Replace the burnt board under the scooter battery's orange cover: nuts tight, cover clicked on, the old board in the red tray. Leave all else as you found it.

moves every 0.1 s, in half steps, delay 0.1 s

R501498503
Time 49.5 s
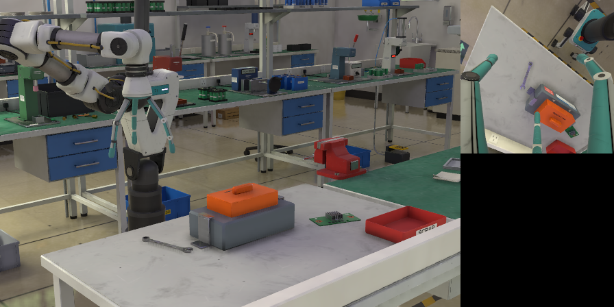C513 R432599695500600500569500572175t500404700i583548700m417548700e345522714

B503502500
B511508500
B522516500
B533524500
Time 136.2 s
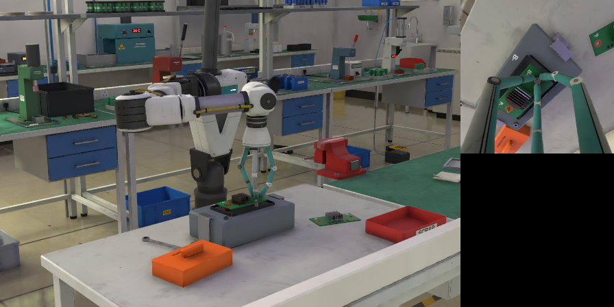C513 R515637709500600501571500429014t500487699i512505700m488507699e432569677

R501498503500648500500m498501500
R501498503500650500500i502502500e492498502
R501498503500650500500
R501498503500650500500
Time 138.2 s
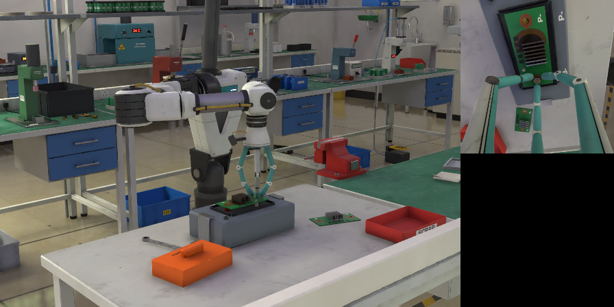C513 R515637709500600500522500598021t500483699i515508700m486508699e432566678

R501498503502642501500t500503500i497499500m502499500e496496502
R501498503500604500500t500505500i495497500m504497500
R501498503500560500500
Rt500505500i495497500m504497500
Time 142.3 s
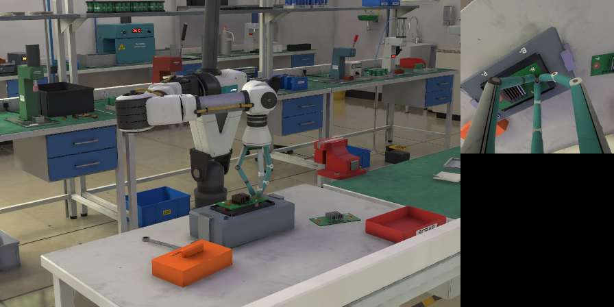C513 R515636709500600500595500468009t500489699i510505699m491505699e433569677

R532478499500576500500
R543488499500604500500
R552498497500624500500
R554500497500634500500
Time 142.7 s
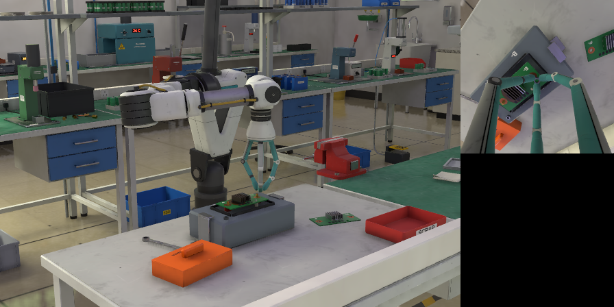C513 R520632709500600501574501433009t500488699i509505699m490505699e439566676

R554502497500636500500e545492496
R553502499498636499500
R552510497498628499500
R546520499498614499500i494496498
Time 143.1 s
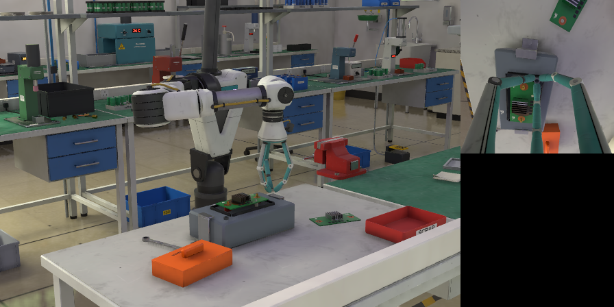C513 R527633708500600501519501402009t500488699i509505699m490505699e445565676

R532532499500582500500
R518540502500548500500
R506538502
R501532503
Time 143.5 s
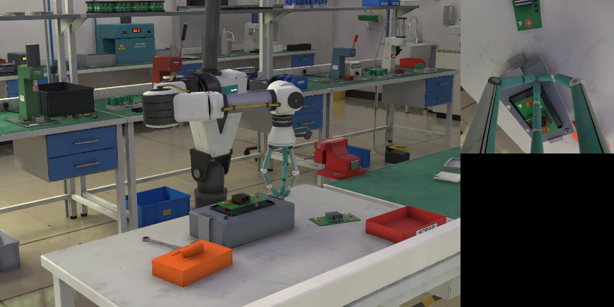C513 R533638707500600500467500406009t500488699i510505699m491505699e451567675

R500520504
hold
hold
hold
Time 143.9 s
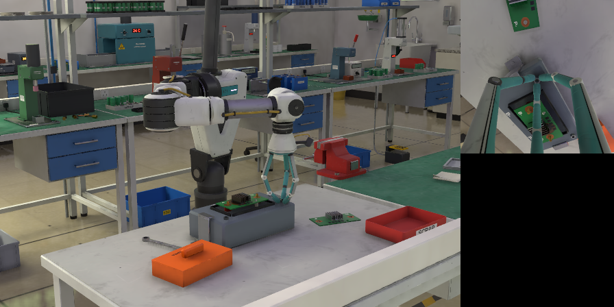C513 R534642707500600500465500406009t500488699i510505699m491505699e451568675

Rt500503499i497498499m503498499
Rt500499500i500499500m501500500
Ri501500500m499500500
Rt500498500i502501500m498501500
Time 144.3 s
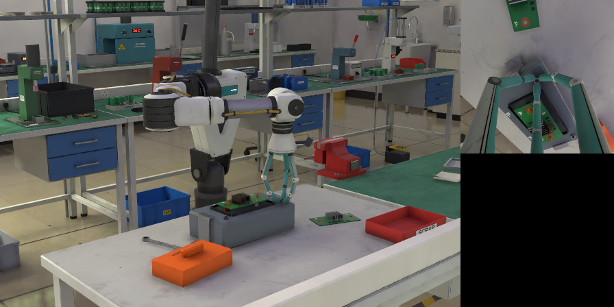C513 R534642707500600500466500406011t500487699i510505699m490505699e451568675

Rt500498500i502502500m498501500
Rt500497500i503502500m497502500
Rt500496500i504502500m496502500
Ri504502500m496502500
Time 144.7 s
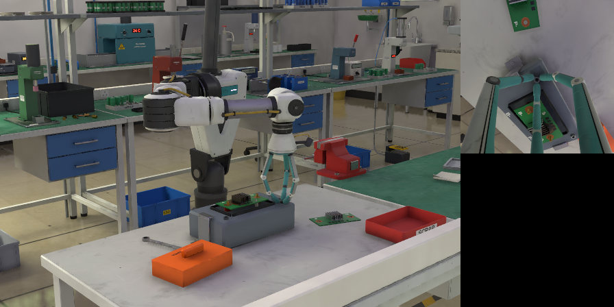C513 R534642707500600500466500406015t500485699i512506699m488506699e451568675

Rt500497500m497502500
Ri502501501
R501486503t500499501i501502501m499502501
R501462503t500503499i496499499m504499499
R487440499500486500500t500502499i498499499m502500499e477474502
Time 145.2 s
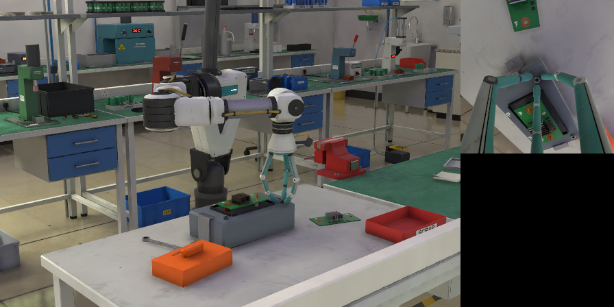C513 R533641707500600500466500406022t500482700i515509699m485508699e451568675

R460426496500460500500t500493500i506503500m494503500
R424436492500428500500t500483501i516509501m484509501
R393456486500398500500t500482501i517510501m482510501
R373478483500380500500
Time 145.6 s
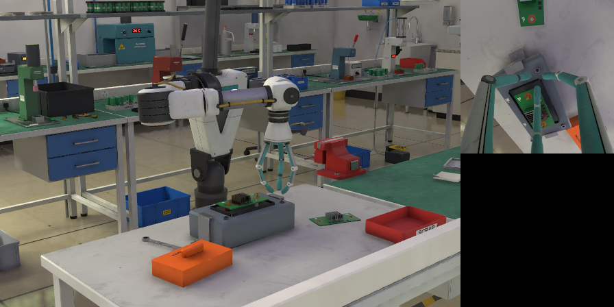C513 R529632706500600500481500402034t500475699i520511699m480511699e446564676

R365490480500370500500i505503500
R382506484499386502500
R414526490499414502500
R451538495499448502500
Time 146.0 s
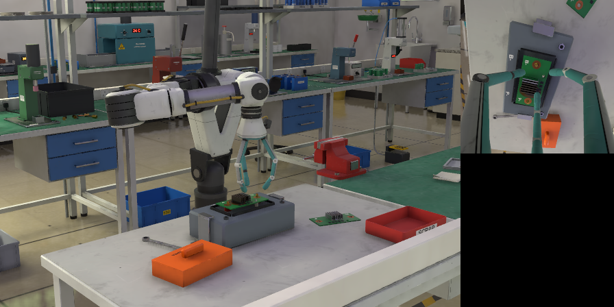C513 R507630703501600500550500414059t500464700i531518699m468518699e420568681

R479542499e471510512
R492532502
hold
hold
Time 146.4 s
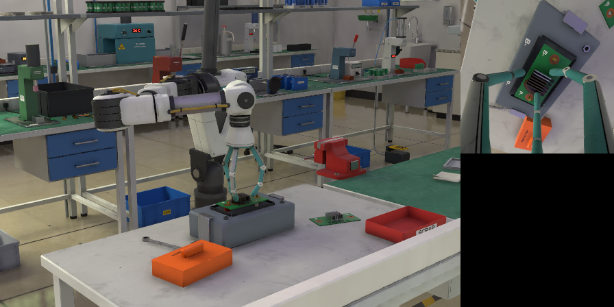C513 R503636702500600500564500423059t500464700i531518699m468518699e417569682

hold
hold
Rt500503500i498499500m502499500
Rt500505500i496498500m504498500
Rt500505500
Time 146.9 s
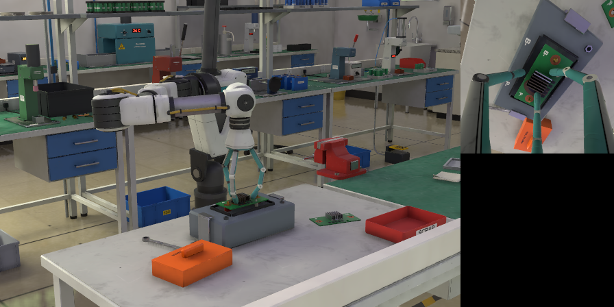C513 R503637702500600500564500423059t500465700i531518699m469518699e417569682

Rt500505500i496498500m504498500
Rt500505500i496497500m504498500
Rt500505500i496497500m504498500
Rt500505500i496497500m504498500
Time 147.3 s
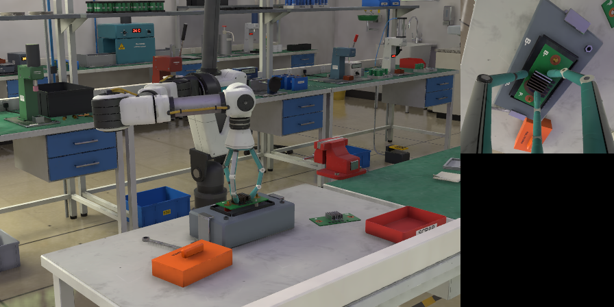C513 R503637702500600500564500423046t500472700i526515699m474515699e417569682

Rt500505500i500501500m499500500
Rt500505500i500501500
Rt500505500m499501500
Rt500505500
